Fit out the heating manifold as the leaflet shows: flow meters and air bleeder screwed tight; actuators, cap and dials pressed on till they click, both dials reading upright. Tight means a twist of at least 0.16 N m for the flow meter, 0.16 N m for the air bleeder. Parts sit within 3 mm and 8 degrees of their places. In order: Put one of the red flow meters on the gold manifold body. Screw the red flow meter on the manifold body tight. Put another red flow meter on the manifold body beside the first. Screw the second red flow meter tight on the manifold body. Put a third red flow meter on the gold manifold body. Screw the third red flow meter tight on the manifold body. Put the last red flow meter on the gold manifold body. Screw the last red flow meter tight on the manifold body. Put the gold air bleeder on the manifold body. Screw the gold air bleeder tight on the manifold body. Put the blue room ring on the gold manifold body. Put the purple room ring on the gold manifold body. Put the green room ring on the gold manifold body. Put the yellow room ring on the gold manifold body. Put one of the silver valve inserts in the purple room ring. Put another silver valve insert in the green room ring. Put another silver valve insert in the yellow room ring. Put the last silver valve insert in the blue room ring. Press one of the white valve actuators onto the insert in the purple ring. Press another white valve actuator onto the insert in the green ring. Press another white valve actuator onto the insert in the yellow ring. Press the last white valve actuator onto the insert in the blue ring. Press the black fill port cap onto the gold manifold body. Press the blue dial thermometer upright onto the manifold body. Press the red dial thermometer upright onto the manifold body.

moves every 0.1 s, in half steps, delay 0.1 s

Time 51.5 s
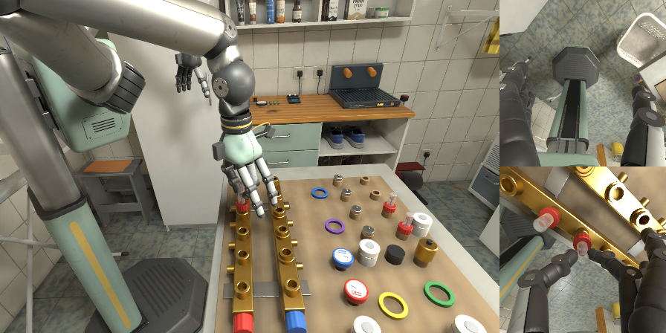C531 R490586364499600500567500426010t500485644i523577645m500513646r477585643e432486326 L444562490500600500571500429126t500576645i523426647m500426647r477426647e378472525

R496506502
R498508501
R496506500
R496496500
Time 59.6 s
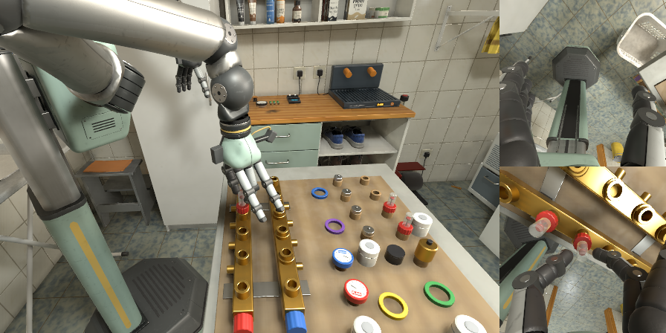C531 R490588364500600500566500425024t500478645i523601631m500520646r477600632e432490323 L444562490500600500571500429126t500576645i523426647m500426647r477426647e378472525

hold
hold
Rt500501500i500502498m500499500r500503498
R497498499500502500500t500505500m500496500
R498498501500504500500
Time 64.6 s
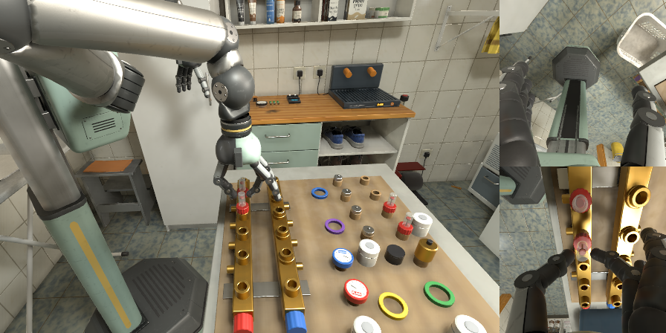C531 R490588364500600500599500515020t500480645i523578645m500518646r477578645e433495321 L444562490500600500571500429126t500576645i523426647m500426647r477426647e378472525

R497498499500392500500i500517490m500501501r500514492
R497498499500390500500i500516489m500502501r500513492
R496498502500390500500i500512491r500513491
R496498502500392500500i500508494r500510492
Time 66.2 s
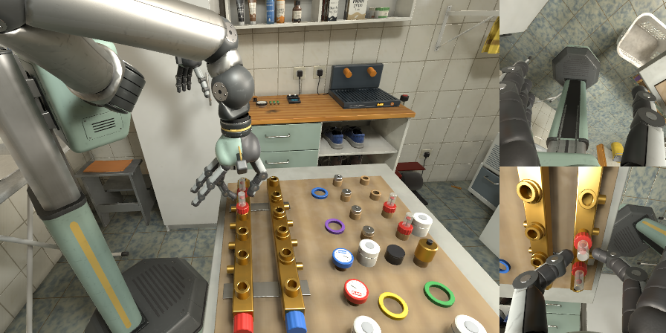C531 R490588364500600500404500471023t500479645i523602630m500520647r477603629e432490324 L444562490500600500571500429126t500576645i523426647m500426647r477426647e378472525

R496498502499390498500
R496498502499390498500e499496503
R496496502499390498500
R497498499500392500500e502510495
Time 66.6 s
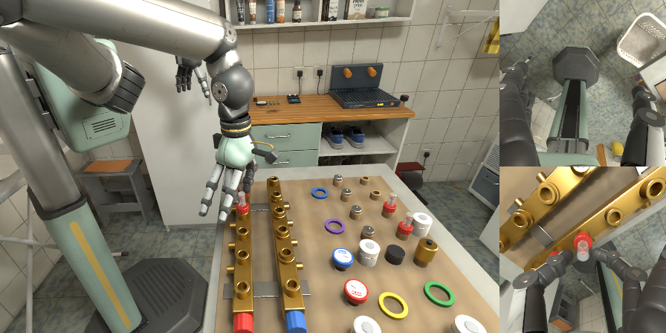C531 R490588364500600500457500410023t500479645i523602630m500520647r477603629e432488325 L444562491500600500571500429126t500576645i523426647m500426647r477426647e378472525

R497498499500392500500e506520489
R498498501500392500500
R497500499499392498500
R496500500499398498500e502496504
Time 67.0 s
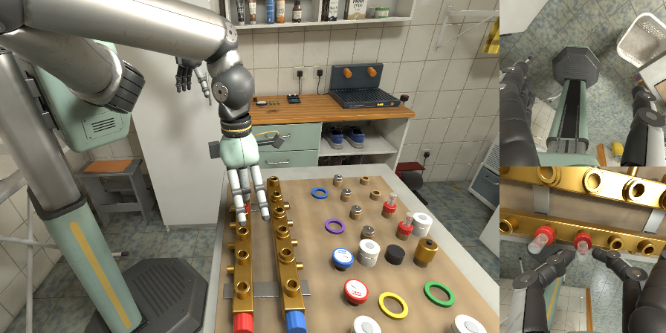C531 R490588364500600500535500406023t500479645i523602630m500520647r477603629e432490323 L444562490500600500571500429126t500576645i523426647m500426647r477426647e378472525

R496500500500436500500
R496498500500478500500
R497498499
hold
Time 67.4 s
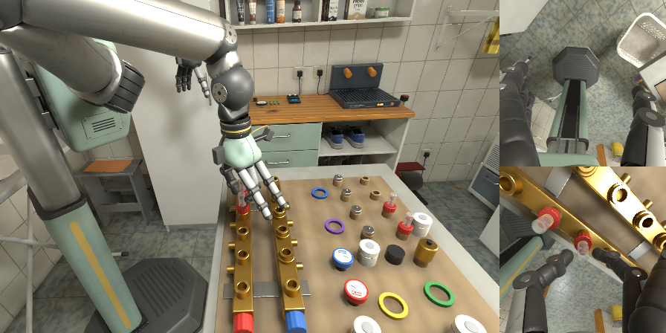C531 R490588364500600500569500427023t500479645i523602630m500520647r477603629e432489324 L444562490500600500571500429126t500576645i523426647m500426647r477426647e378472525

Rt500501500m500498500
R496498502500502500500t500505500m500495500
Rm500495500
R497498499500504500500t500505500m500495500
R497498499500506500500t500501500m500498500
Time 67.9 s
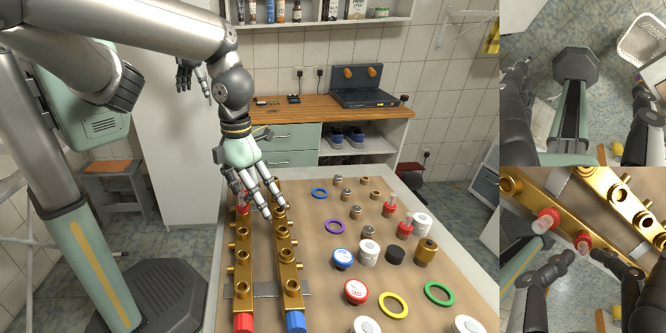C531 R490588364500600500568500426016t500482645i523602630m500516647r477603629e432489324 L444562490500600500571500429126t500576645i523426647m500426647r477426647e378472525

R497498499500508500500t500504498i500499500m500492497r500498502
R498498501500518500500t500510496i500497503m500485493r500494505
R496498502500554500500t500515494i500494505m500478490
R496498502500588500500i500494505r500494505
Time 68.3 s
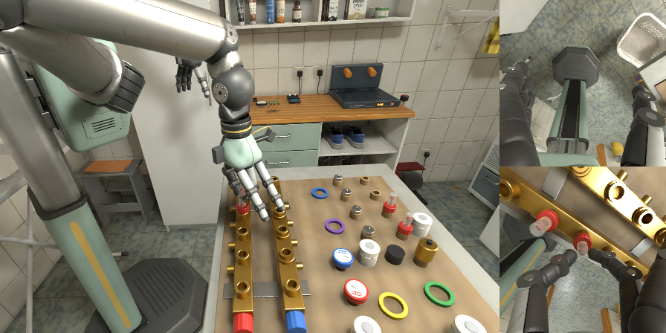C531 R490588364500600500562500421012t500484644i523599632m500513646r477601631e432490324 L444562490500600500571500429126t500576645i523426647m500426647r477426647e378472525

R496496500500606500500i500493505r500494505
R498496501500610500500i500494504r500493505
R498498501500608500500i500496503r500493505e506516493
R496496502500608500500i500494503r500493504
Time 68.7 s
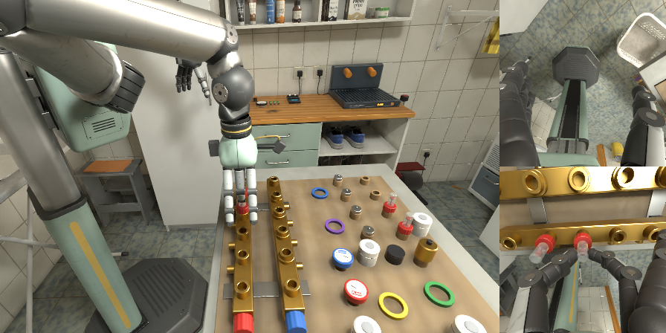C531 R490588364500600500493500400010t500485644i523591638m500513646r477593637e433491323 L444562490500600500571500429126t500576645i523426647m500426647r477426647e378472525

R496496502500610500500i500495503m500479490r500493504
R498498501500608500500
R498496501500608500500i500495502r500494503
R496496502499608498500
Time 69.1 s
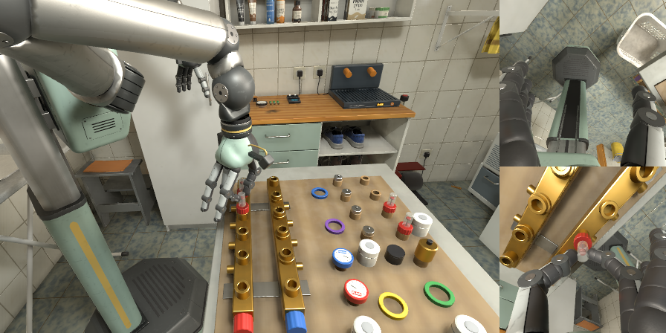C531 R490588364500600500422500437010t500485644i523586641m500513646r477585642e433493322 L444562490500600500571500429126t500576645i523426647m500426647r477426647e378472525

R498496501499608498500i500496502r500495502
R498496501502610499500i500495502r500496502
R498496501502610499500e501488506
R498496501500610500500
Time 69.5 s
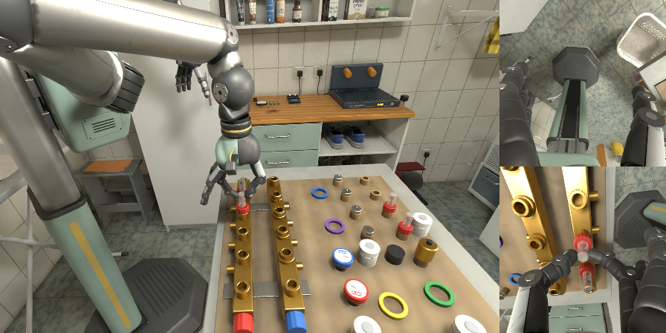C531 R490588364500600500401500513010t500485644i523581644m500513646r477580644e433495321 L444562490500600500571500429126t500576645i523426647m500426647r477426647e378472525

R498496501500610500500
R498496501500610500500
R498496501502610499500
R498496501502612499500
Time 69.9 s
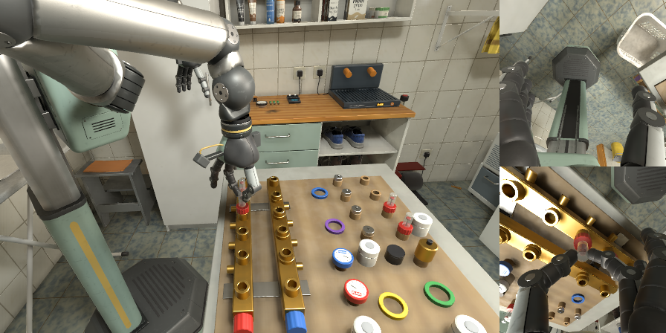C531 R490588364499600499442500582010t500485644i523577645m500513646r477578645e434494322 L444562490500600500571500429126t500576645i523426647m500426647r477426647e378472525

R498496501500610500500
R498496501500608500500
R498496501500610500500e497484508
R497496499500610500500
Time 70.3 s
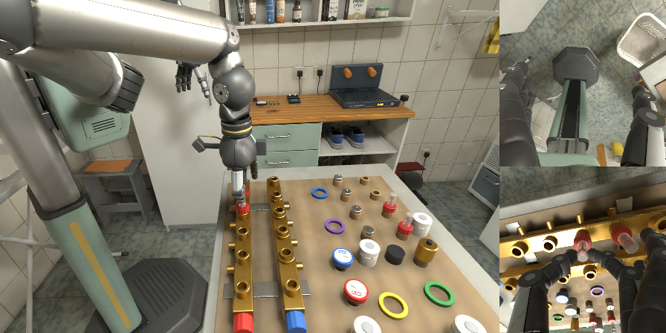C531 R490588364499600500521500598010t500485644i523577645m500513646r477578645e434495321 L444562490500600500571500429126t500576645i523426647m500426647r477426647e378472525

R497496499500610500500
R497496499502608499500
R497496499502610499500
R497496499500610500500
